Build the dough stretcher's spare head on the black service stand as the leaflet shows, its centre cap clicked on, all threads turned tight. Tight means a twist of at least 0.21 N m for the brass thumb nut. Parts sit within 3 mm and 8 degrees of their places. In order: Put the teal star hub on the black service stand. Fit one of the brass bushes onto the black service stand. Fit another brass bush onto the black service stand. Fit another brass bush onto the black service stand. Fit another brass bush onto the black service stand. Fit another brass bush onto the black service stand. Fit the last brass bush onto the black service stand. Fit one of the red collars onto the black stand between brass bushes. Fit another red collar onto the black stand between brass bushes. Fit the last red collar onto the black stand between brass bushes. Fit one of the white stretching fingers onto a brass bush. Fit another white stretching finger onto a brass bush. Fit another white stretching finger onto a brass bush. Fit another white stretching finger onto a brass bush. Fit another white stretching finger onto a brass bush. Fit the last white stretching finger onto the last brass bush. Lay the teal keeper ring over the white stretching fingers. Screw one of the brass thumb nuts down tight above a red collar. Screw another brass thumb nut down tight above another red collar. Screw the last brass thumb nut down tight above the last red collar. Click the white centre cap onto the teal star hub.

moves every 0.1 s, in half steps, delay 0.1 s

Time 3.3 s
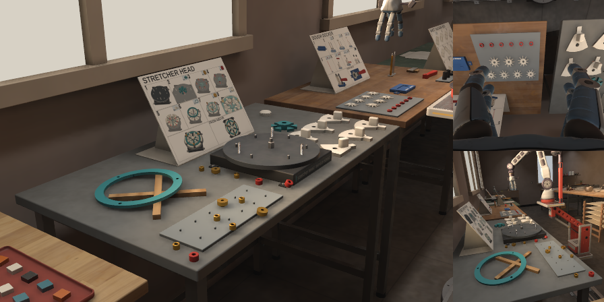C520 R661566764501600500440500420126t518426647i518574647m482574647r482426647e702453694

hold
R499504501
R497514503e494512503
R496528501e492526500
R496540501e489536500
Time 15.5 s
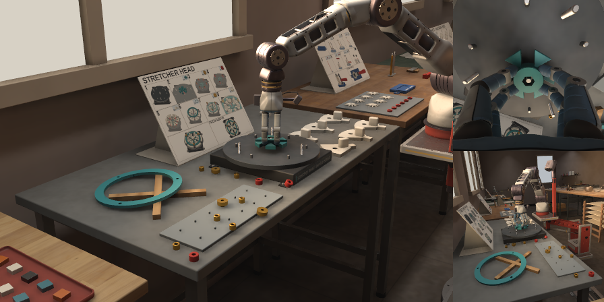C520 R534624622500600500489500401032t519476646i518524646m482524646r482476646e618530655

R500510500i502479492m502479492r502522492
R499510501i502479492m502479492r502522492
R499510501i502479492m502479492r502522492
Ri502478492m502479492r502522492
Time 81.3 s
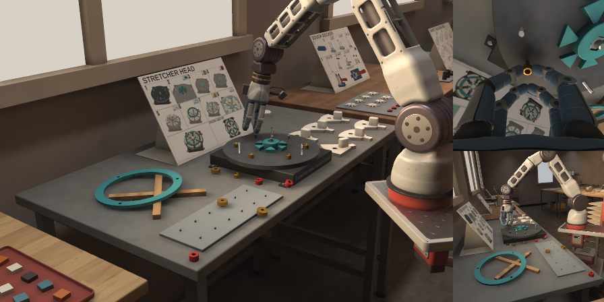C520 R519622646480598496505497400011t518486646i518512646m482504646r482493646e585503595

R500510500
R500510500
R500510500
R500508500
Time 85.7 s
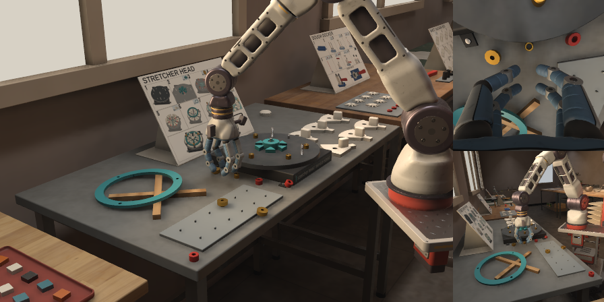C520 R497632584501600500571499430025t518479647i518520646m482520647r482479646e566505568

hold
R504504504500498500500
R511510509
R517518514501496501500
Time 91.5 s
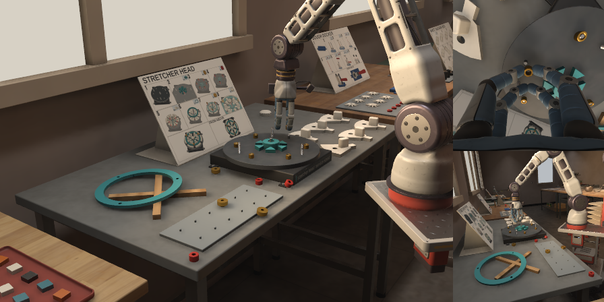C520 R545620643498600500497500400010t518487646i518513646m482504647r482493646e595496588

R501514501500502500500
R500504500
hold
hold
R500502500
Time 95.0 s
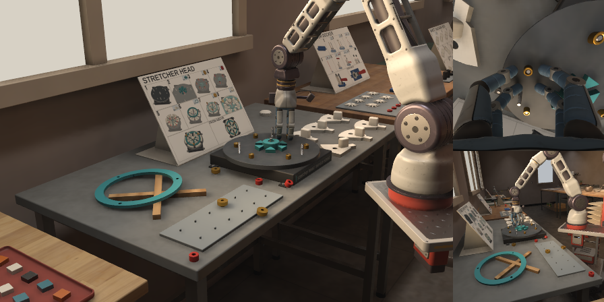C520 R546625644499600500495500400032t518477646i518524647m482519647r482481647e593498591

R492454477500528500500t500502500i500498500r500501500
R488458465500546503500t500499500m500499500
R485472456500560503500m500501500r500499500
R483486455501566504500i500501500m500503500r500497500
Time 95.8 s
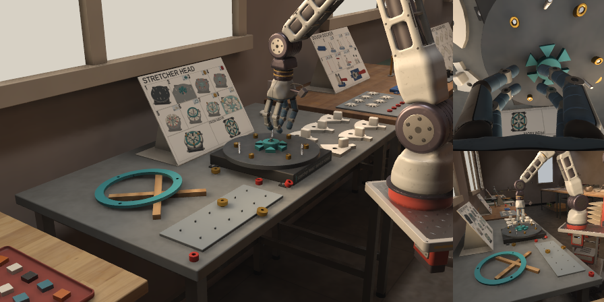C520 R540616628497600505423500437030t518478647i518523647m482523647r482478647e598492578

R486504463503568503500
R488504465501568501500
R488504465501568501500
R486504466501568501500
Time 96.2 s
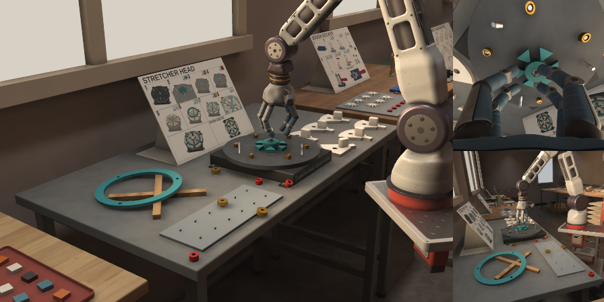C520 R537617620499600509401501483030t518478647i518523647m482523647r482477647e597492574

R488504467503568500500
R488504467503568500500
R488504467503570500500
R486504469501570499500
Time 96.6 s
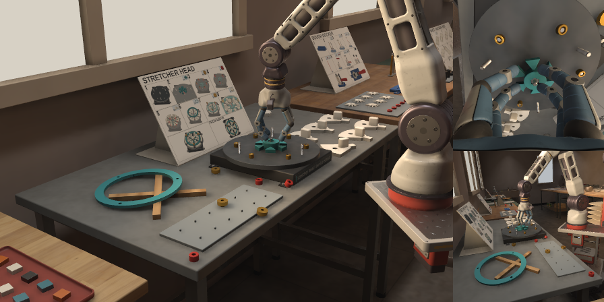C520 R535617613504599511406500535030t518478647i518523647m482523647r482477647e595492571

R486504469501568499500
R489504469501568499500
R488504470501568499500
R486504469503568497500
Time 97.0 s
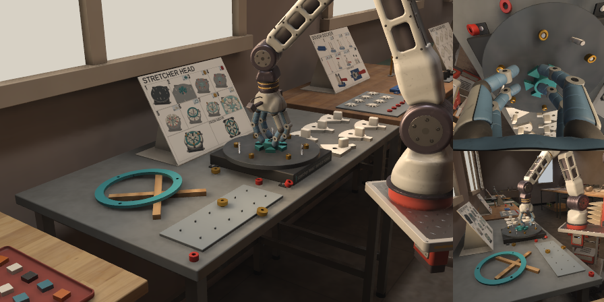C520 R532618606510599509436500577030t518478647i518523647m482523647r482477647e591493570

R486504469501568496500
R488504470500568497500
R488504470500568497500
R489504469500568497500
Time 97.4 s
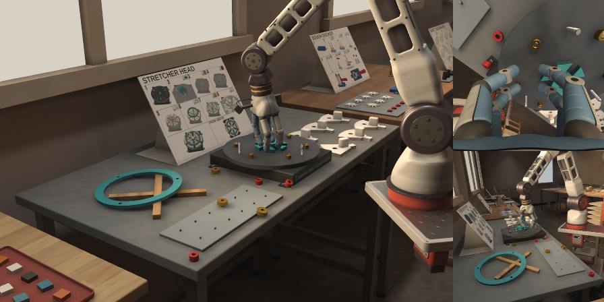C520 R530619599516599504482499598030t518478647i518523647m482523647r482477647e586495570

R488504470500568497500
R488502470497568497500
R488504467497568497500
R488504467497568497500
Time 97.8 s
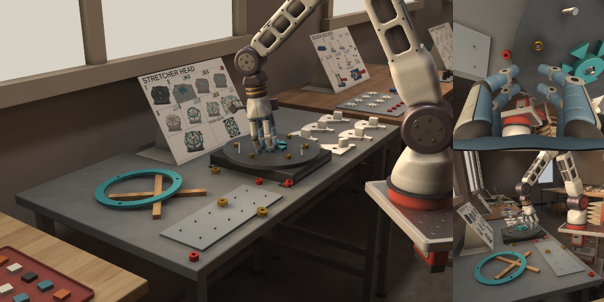C520 R527620592518598494533500594030t518478647i518523647m482523647r482477647e584496570

R488504467497568497500
R488504467497566497500
R486506466497566497500
R486506466496568499500
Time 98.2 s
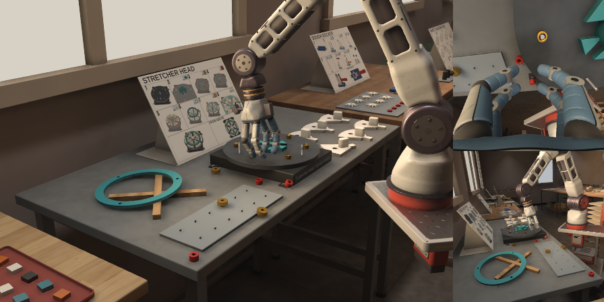C520 R525621585515598486571499571030t518478647i518523647m482523647r482477647e583496570

R488506465496568499500
R488508462497568500500
R486512460497568500500
R486516460496566499500
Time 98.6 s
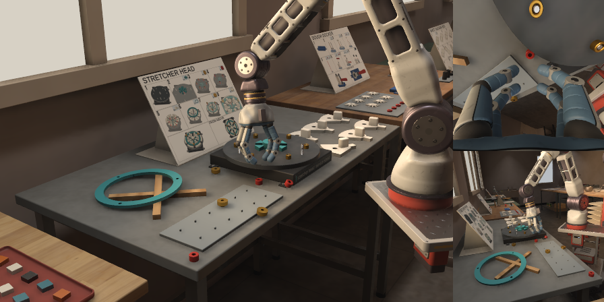C520 R522623575505597477598500519030t518478647i518523647m482523647r482477647e583495568

R486524460496566501500
R489528469496556501500
R496528484497534500500
R499524496500516500500
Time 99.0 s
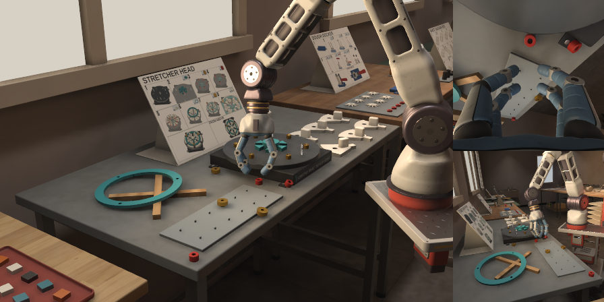C520 R519629569496597475598499480030t518478647i518523647m482523647r482477647e582496567

hold
hold
hold
R504504513
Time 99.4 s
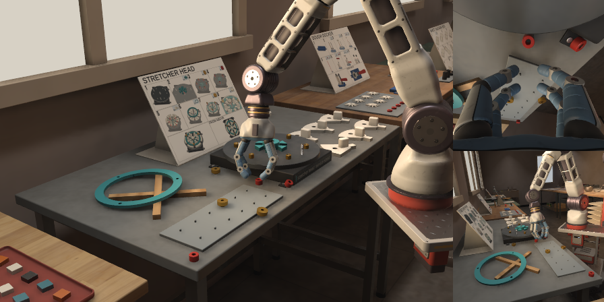C520 R519630569495597475598500478030t518478647i518523647m482523647r482477647e581496567

R507508527499500501500
R510514535
R511520537
R508526526
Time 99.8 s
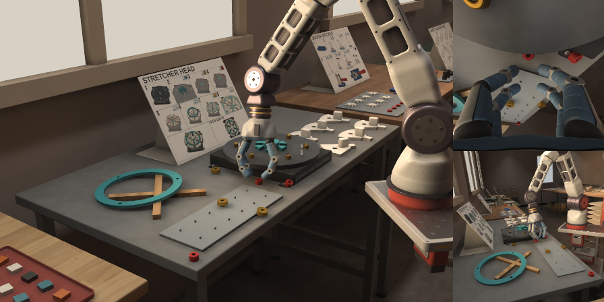C520 R521633575494597474597500478030t518478647i518523647m482523647r482477647e580498571

R503528511
R500524503
R501518501
hold
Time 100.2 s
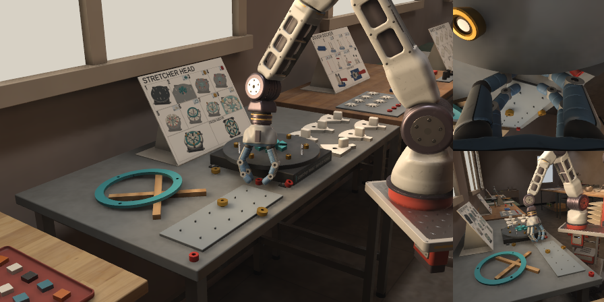C520 R521638577494597475598500478030t518478647i518523647m482523647r482477647e577500573

R500504500
hold
Rt500504500i500496500m500496500r500504500
Rt500507500i500493500m500492500r500508500
Rt500505500i500490500m500494500r500506500
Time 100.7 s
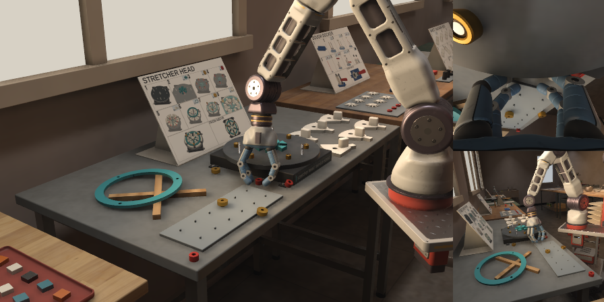C520 R521639577494597475597500478026t518480647i518522646m482521647r482479647e576500573

Rt500505500i500495500m500494500r500506500
Rt500501500i500499500m500498500r500502500
Rt500506497i500493497m500492497r500508497
Rt500510495i500486494m500487494r500513494
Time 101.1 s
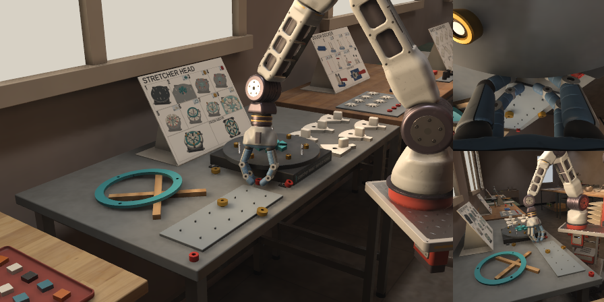C520 R521638577494597475597500478018t518483647i518517647m482515647r482486647e576500573

Rt500513494i500482492m500484492r500516492
R500498500t500508498i500488496m500495498r500506498
R500492500t500504499i500493498m500502501r500498501
R500486500
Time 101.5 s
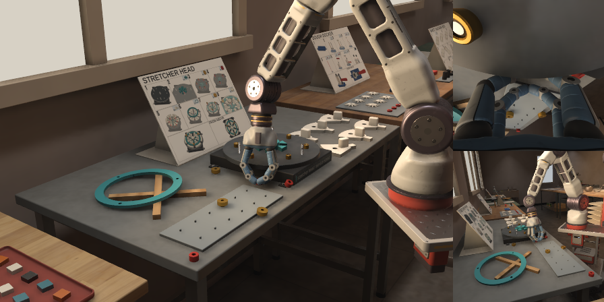C520 R521639577494597475598500478016t518485646i518516646m482506643r482494643e576500573

R500480500t500505498r500499500
R500476500
R500476500
R500482500
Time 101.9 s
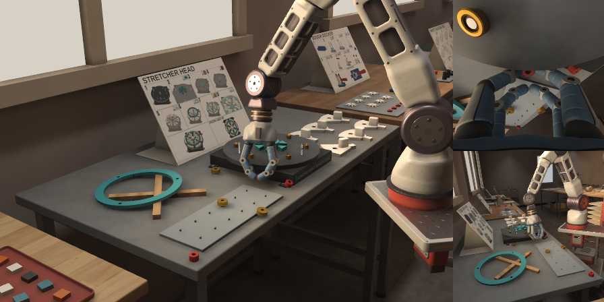C520 R521634577494597475597500478017t518484646i518517646m482508644r482492644e580498572

hold
hold
hold
R500480500500494500500
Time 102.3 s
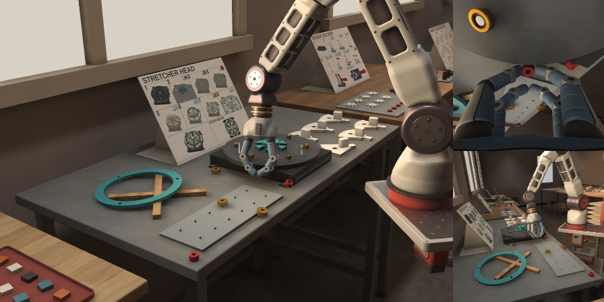C520 R521632577494597475598500478017t518484646i518517646m482508644r482492644e581497571

R499458504500484500500
R493440521500464500500
R487438541500444500500
R481448558499434501500t500506498m500499500r500501500
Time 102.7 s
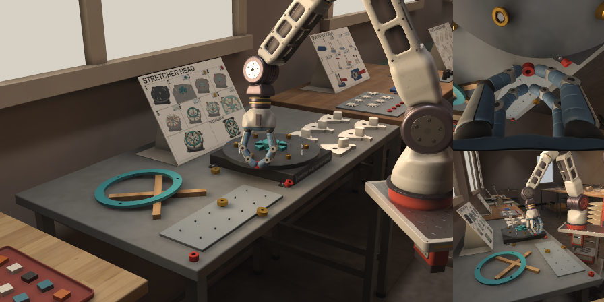C520 R521624579498597474600500492017t518484646i518517646m482508644r482492644e584495571

R478466569499430501500t500507497i500490496m500497499r500503499
R477478576500428500500t500508497i500488496m500495498r500505498
R475484578500430500500t500510496i500486495m500494497r500506497
R477492573500442500500t500511496i500485494m500493497r500507497
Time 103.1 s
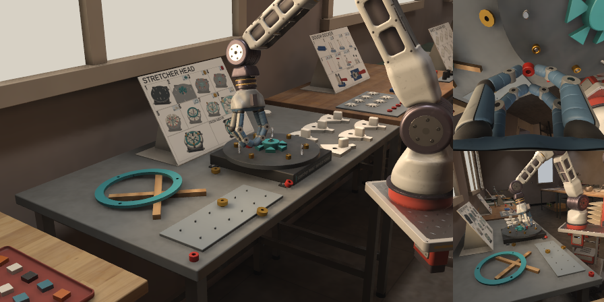C520 R516615593510596475590501543016t518485646i518516646m482507644r482493643e580499576

R481496563501454499500t500512495i500483493m500492496r500508496
R487504544501470499500m500492496
R491512525500486500500t500508497i500489496m500497499r500503499
R496510510500494500500t500506498i500490497m500499500r500501500
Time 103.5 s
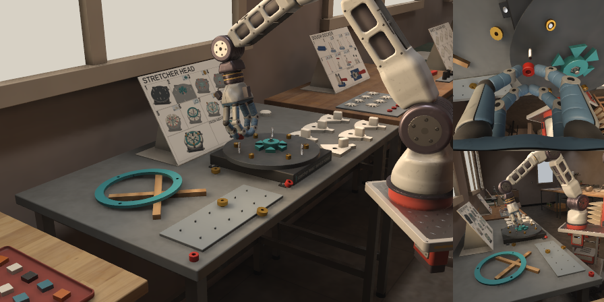C520 R512615608519596480569501572015t518485646i518516646m482506643r482494643e572505583

Rt500504499i500493498m500502501r500498501
R500500500t500505498
hold
hold
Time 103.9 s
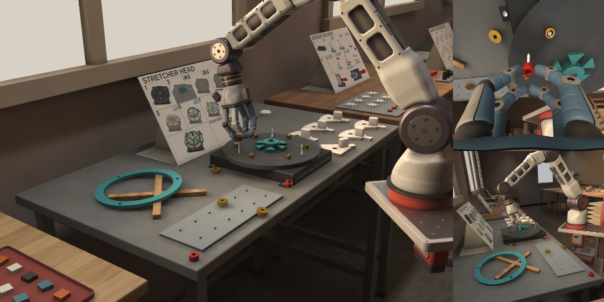C520 R512616609520596481568501574017t518484646i518516646m482508644r482492644e571505583

R500504500
R500508500
R500510500
R500510500
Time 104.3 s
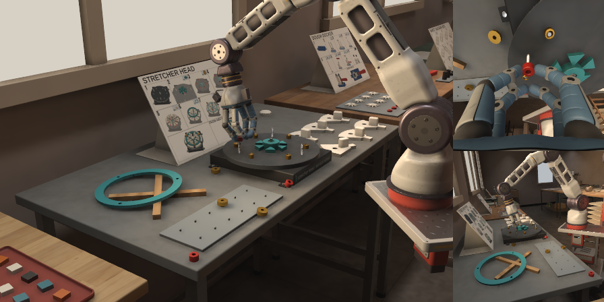C520 R512617609520596481568501573017t518484646i518517646m482508644r482492644e571506583

R500510500
R500512500
R500512500
R500512500
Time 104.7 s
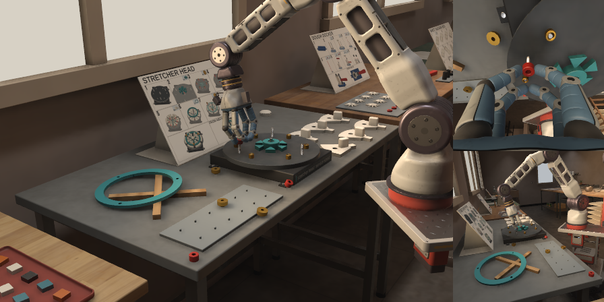C520 R512619609520596481568501573017t518484646i518517646m482508644r482492644e570507584

R500510500
R500510500
R500510500501500501500
R500512500
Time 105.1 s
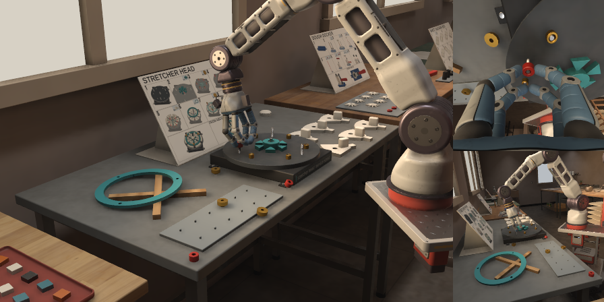C520 R512622609519596481568501573017t518484646i518517646m482508644r482492644e569507584

R500512500
R499512501
R500510500
R500510500
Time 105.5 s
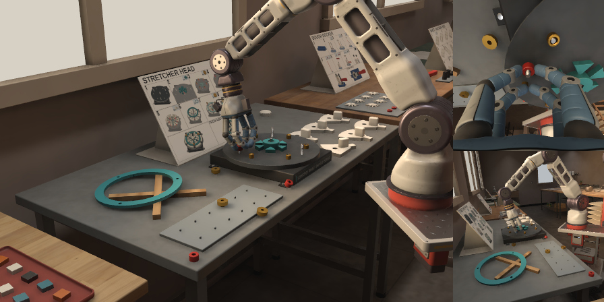C520 R512624609519596481568501573017t518484646i518517646m482508644r482492644e568508585

R500510500
R500510500
hold
R500502500
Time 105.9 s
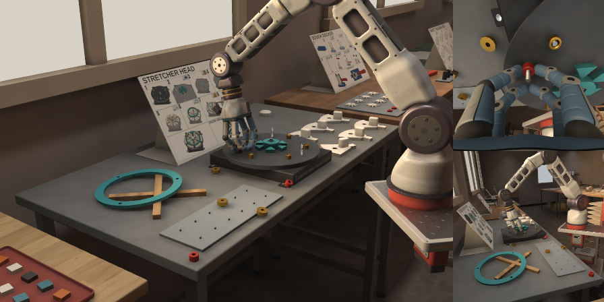C520 R512626609519596481568501573016t518484646i518516646m482508644r482492644e568509585

R500500500
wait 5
Rt500503499i500496499
Rt500501500i500499500
Rt500499500i500501500
Rm500501500r500499500
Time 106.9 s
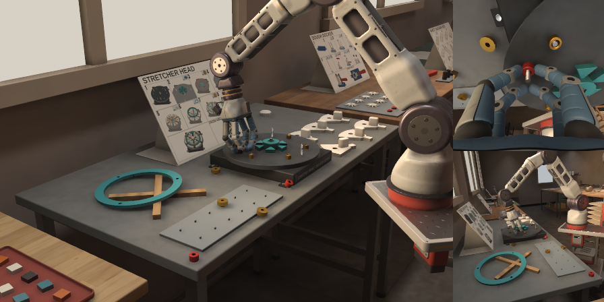C520 R512626609519596481568501573018t518483647i518517646m482508644r482492644e568509585

Rt500499500i500501500m500502500r500498500
Ri500502500m500503500r500497500
Rt500496499i500505500m500505500r500495500
Ri500506500
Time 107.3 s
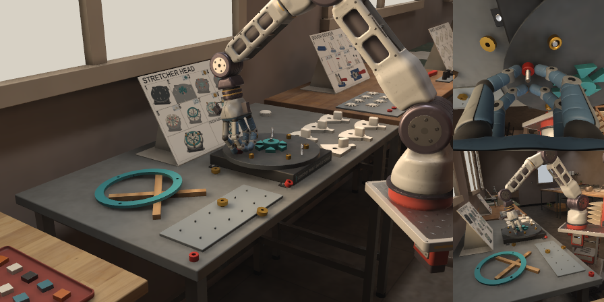C520 R512626609519596481568501573021t518482647i518518646m482510644r482490644e568509585

Rt500498500i500505500
Ri500504500
R500492500
R500476500
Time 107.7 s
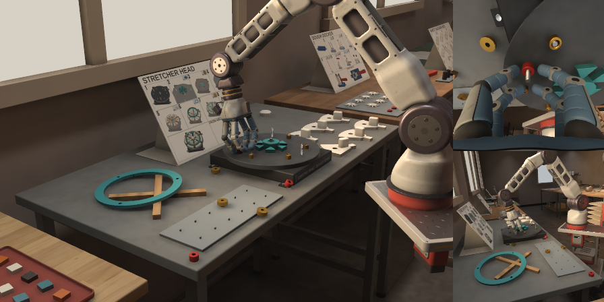C520 R512626609519596481568501573029t518479646i518524646m482514644r482487644e568508585

R497458486500494500500i500499500m500504501r500496501
R489446460500482497500i500497500m500506502r500494502
R481452429500468497500t500498500i500498500m500508502r500492502
R473474404499452499500
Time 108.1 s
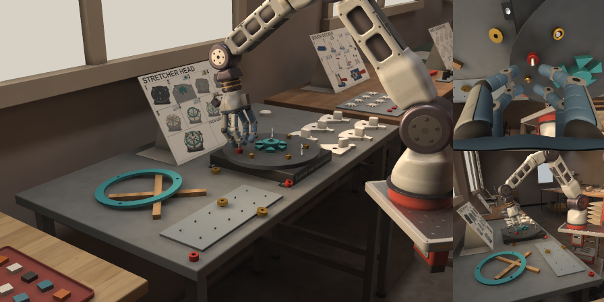C520 R511618605521596483563500577029t518479646i518524646m482517645r482484645e570506581

R470496389499442499500r500496501
R470508389499436496500
R471510394499432496500
R471512399500432497500
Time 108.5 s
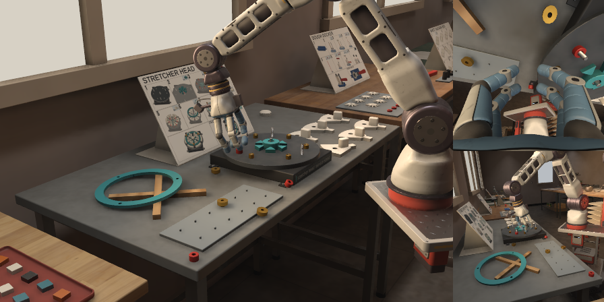C520 R504616580529596494520500598030t518477647i518523646m482522646r482478646e565506565

R474510402499434499500
R475510406499434499500
R477510408500434497500
R477512408500434497500
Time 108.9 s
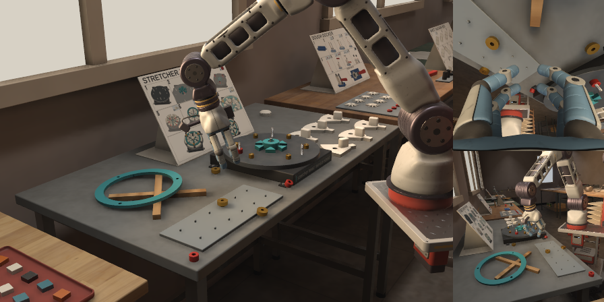C520 R499618559530595510469500595030t518477647i518523646m482522646r482478646e561508552

R478510409501432499500
R477510411501432499500
R477510411501434499500
R478510409501434499500
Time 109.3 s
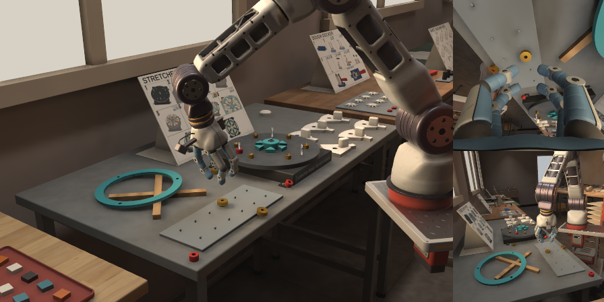C520 R494620539523594525426501567030t518477647i518523646m482522646r482478646e559511539

R478508406501432499500
R477512405503432500500
R475512401503434500500
R474512397503434500500
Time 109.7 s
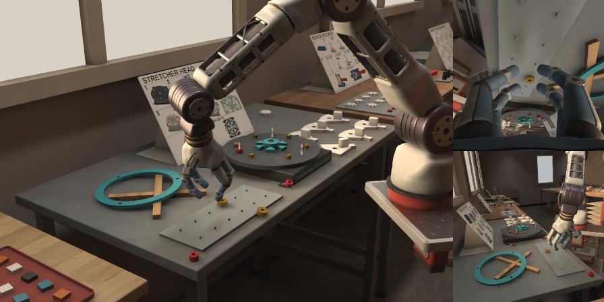C520 R489622518508593535402501521030t518477647i518523646m482522646r482478646e559514526

R474512397501436501500
R477512402501444501500
R480514414500454500500
R481516429500464500500
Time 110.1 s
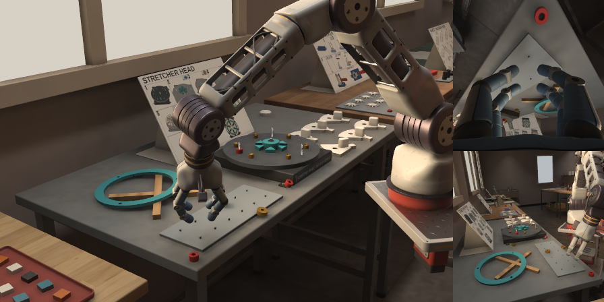C520 R484625496492593537403501477030t518477647i518523646m482522646r482478646e559519514

R486516449500476503500
R492520469499488501500
R496516487500494500500
R499510496500498500500
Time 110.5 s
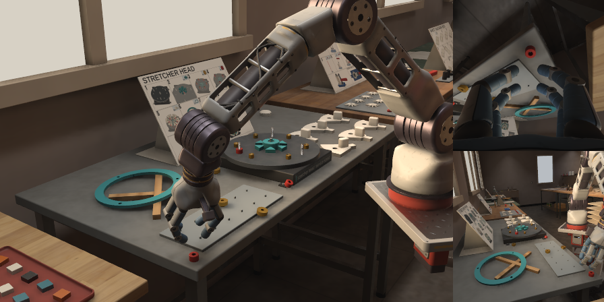C520 R481629486486593535408501462030t518477647i518523646m482522646r482478646e558522510

hold
hold
hold
R500512497500508500500
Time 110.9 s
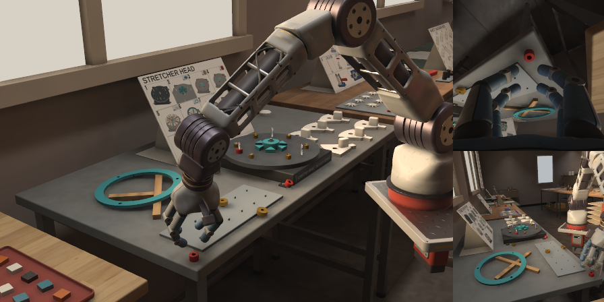C520 R481630486486593535408501461030t518477647i518523646m482522646r482478646e558523510

R500526494499516501500
R500532497499514501500
R501528499500510500500
R500524500
